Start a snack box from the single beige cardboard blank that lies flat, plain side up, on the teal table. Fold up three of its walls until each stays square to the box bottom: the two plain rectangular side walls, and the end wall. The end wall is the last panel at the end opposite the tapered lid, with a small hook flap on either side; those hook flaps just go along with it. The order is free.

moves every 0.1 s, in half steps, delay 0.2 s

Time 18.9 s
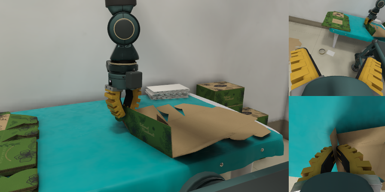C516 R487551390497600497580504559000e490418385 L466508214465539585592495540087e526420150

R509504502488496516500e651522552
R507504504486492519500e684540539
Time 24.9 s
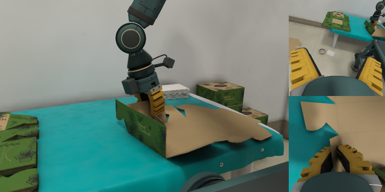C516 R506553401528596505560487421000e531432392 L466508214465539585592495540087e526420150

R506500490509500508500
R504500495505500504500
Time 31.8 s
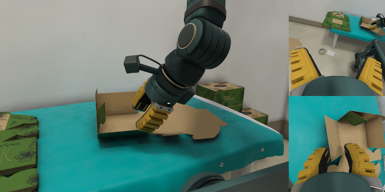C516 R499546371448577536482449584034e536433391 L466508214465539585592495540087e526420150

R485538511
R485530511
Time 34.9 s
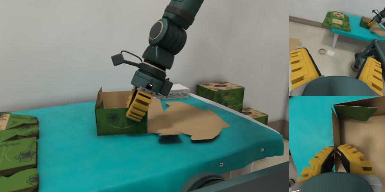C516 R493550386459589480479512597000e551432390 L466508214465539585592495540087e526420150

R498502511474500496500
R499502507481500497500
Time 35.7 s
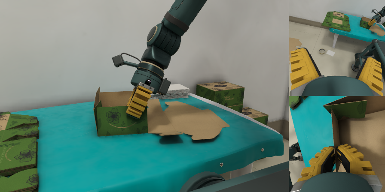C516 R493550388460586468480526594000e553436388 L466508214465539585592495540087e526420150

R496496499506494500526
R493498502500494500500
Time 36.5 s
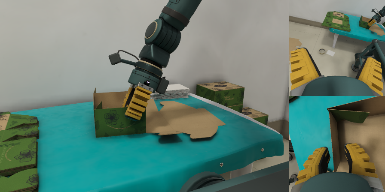C516 R492550387460588474474516595034e552433389 L466508214465539585592495540087e526420150

hold
hold
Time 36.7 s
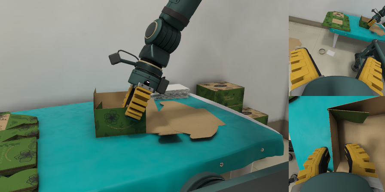C516 R492550387460588474474516595034e552433389 L466508214465539585592495540087e526420150

R500484500
R501464498500500500536
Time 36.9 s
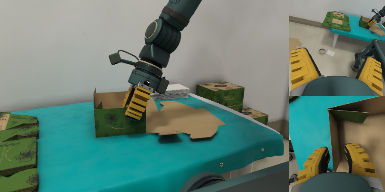C516 R492550387460588474474516595034e552433389 L466508214465539585592495540087e526420150

R503434497
R505410491
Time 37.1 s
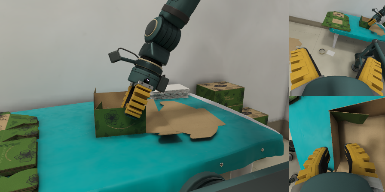C516 R491547387460588474474516595034e552432390 L466508214465539585592495540087e526420150

R506400487
R510404482
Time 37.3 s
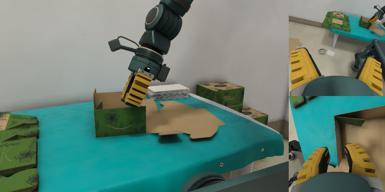C516 R492539386460588474475516595035e552425393 L466508214465539585592495540087e526420150

R509428484
R508454488
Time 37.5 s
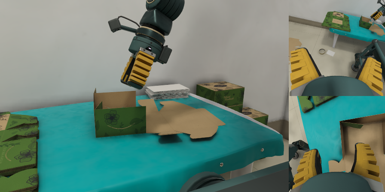C516 R493528385460588475475516595071e552413396 L466508214465539585592495540087e526420150

R502480494
hold
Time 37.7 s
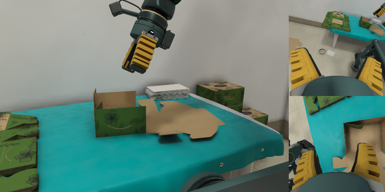C516 R494521383460588475475516595071e552404398 L466508214465539585592495540087e526420150

R498500499
hold
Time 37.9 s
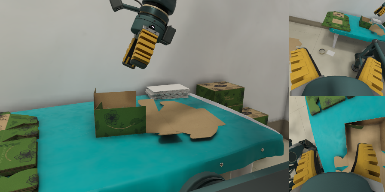C516 R494520382460588474475516595071e552401398 L466508214465539585592495540087e526420150

hold
hold
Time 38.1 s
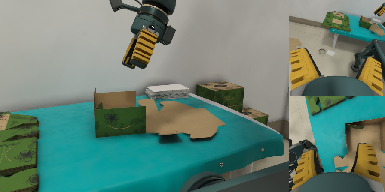C516 R494520382460588474474516595071e552401398 L466508214465539585592495540087e526420150

hold
hold
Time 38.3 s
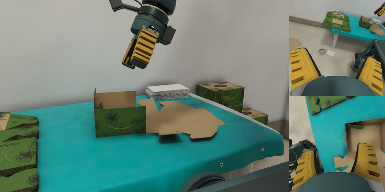C516 R494520382460588474474516595071e552401398 L466508214465539585592495540087e526420150

hold
hold
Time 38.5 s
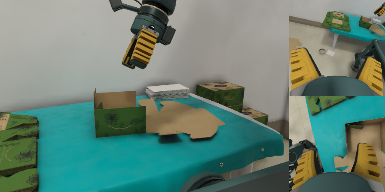C516 R494520382460588474474516595071e552401398 L466508214465539585592495540087e526420150

hold
hold
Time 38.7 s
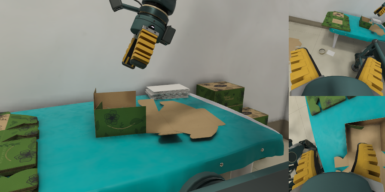C516 R494520382460588474474516595071e552401398 L466508214465539585592495540087e526420150

done
